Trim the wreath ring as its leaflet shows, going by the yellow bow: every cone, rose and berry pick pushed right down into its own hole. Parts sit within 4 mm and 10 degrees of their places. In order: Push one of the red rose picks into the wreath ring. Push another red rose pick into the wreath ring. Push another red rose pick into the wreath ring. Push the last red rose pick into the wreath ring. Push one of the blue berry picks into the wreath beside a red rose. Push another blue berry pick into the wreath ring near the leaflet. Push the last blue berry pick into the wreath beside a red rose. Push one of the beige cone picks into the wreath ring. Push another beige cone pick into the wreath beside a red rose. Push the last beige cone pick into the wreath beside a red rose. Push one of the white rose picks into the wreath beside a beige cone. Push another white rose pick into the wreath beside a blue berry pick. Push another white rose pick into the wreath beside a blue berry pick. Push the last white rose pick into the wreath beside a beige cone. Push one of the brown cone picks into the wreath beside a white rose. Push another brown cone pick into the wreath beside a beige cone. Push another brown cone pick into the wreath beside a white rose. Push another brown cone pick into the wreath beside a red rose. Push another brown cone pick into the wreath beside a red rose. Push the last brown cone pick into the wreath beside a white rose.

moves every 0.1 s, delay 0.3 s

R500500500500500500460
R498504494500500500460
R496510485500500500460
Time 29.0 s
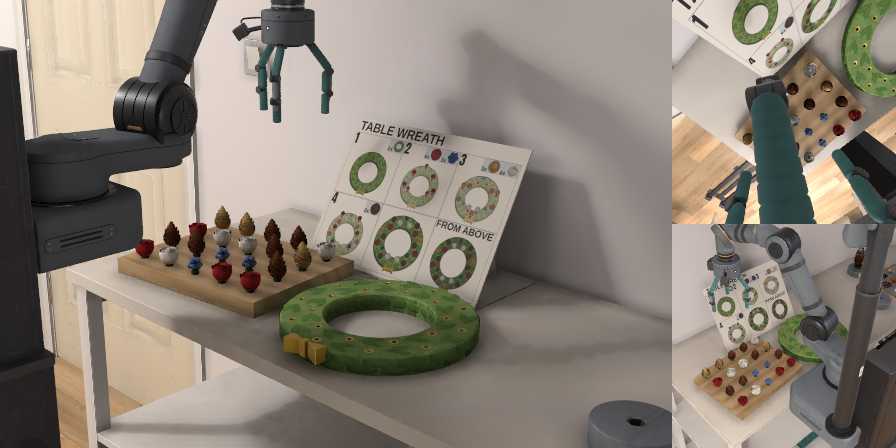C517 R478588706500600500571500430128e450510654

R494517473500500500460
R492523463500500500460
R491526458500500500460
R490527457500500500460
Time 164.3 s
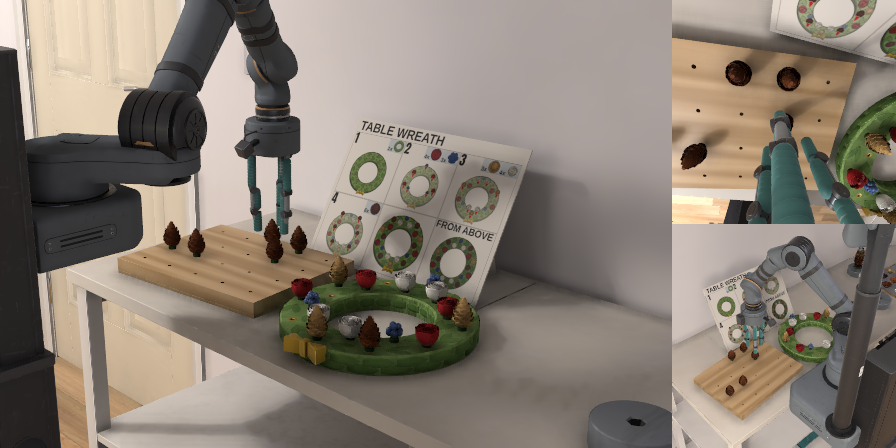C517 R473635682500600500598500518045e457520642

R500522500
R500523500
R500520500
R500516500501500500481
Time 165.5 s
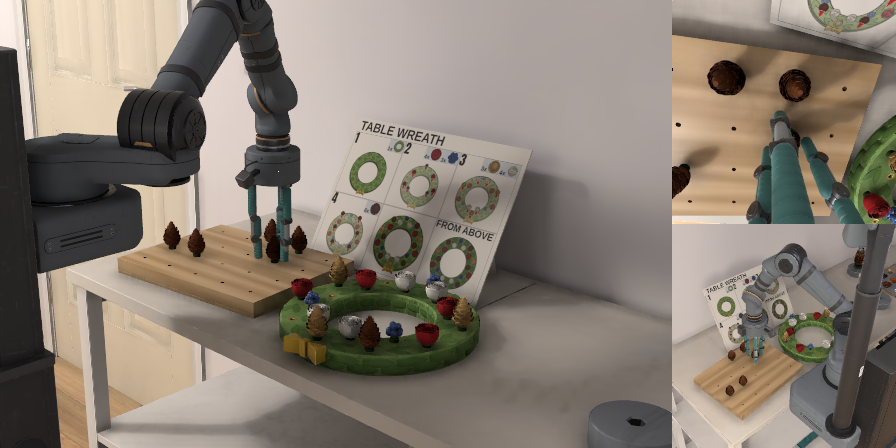C517 R472648682500600500598500518044e460528648

hold
R500491500500500500494
R501480500
R501468498
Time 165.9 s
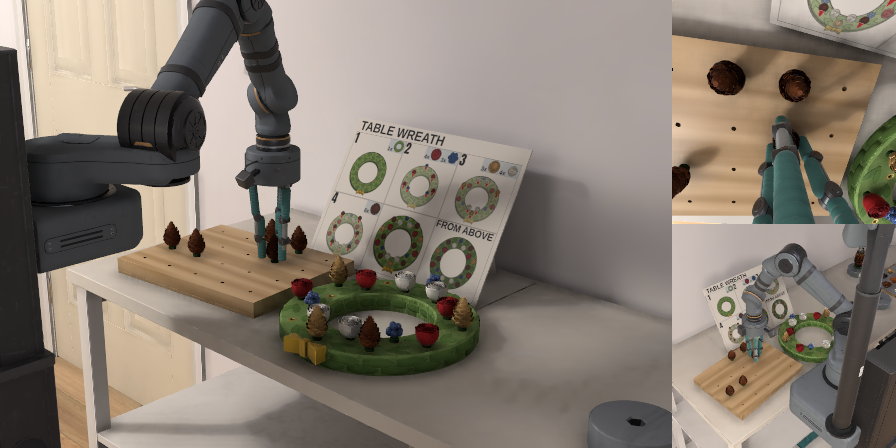C517 R473648682500600500598500518032e460528648

R503461495
R510460486499500500500
R519465476
R527478466
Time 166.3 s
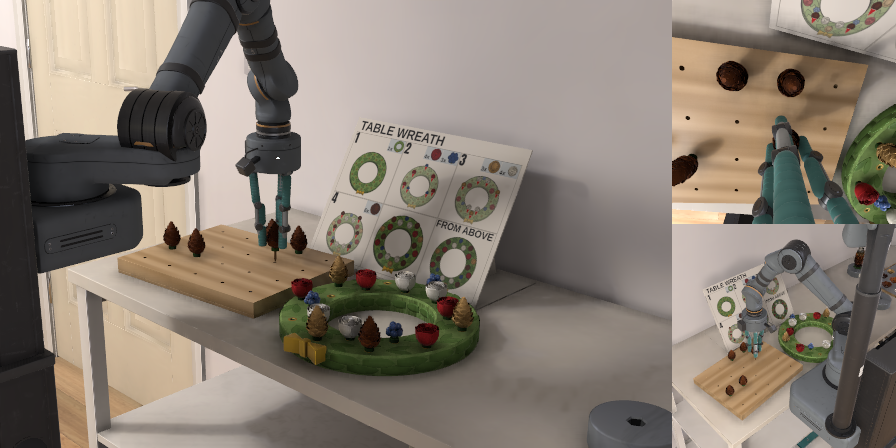C517 R473640682500600501598500518031e458522644

R532491460
R533498457
R533500458
R534500457
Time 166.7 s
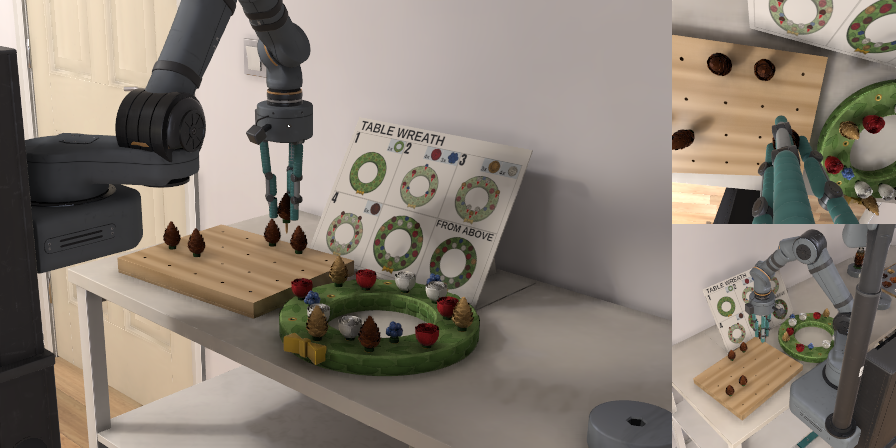C517 R480626672500600501598500518031e459514632

R533500458
R533500458e514504474
R533500458e514506474
R533500457
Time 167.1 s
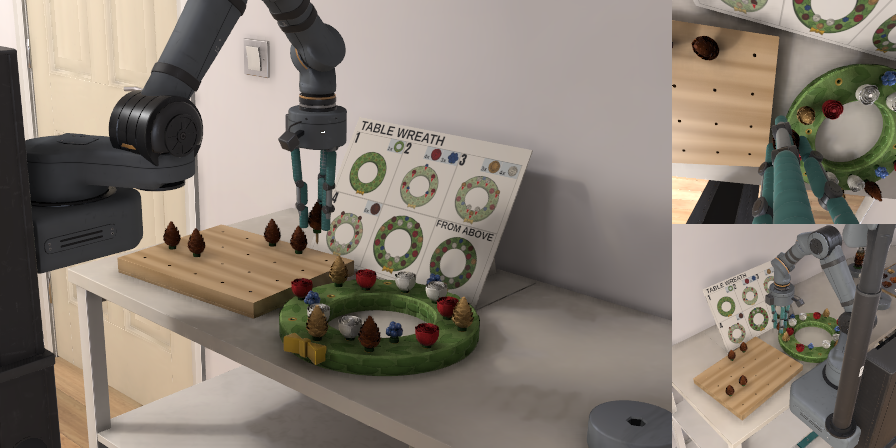C517 R493625656499600501598500518031e466513620

R534500458
R533501459
R534501458
R533500458
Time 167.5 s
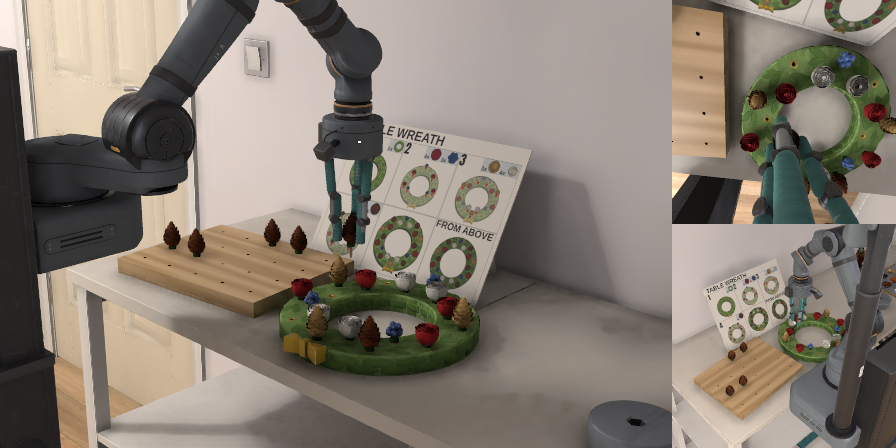C517 R510625635499600501598501519031e472515608

R533500457
R533501459
R531502462
R525504469
